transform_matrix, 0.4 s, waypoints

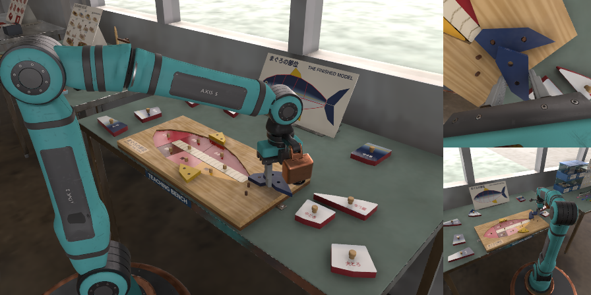R 419 -353 69, 0 -1 -100, 76 -65 0, 45. Base. Camera -371 -709 663, 72 49 -49, 55 -83 -3
matrix: 0.651 0.759 0.000 0.419 0.759 -0.651 -0.007 -0.353 -0.005 0.005 -1.000 0.069; gripper: 0.045
base: 0.000 0.000 0.000

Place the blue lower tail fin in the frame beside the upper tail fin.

matrix: 0.948 0.317 -0.003 0.373 0.317 -0.948 0.000 -0.287 -0.003 0.000 -1.000 0.064; gripper: 0.035
base: -0.001 0.000 0.000
